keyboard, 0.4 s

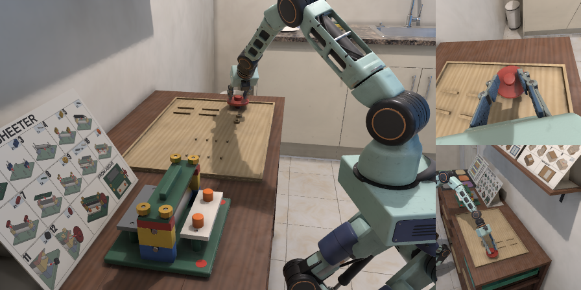R 80 480 1469, -10 70 70, 99 0 14, 49. Base. Camera 548, 0 44 90, 100 1 0

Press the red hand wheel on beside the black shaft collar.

> f1 x32
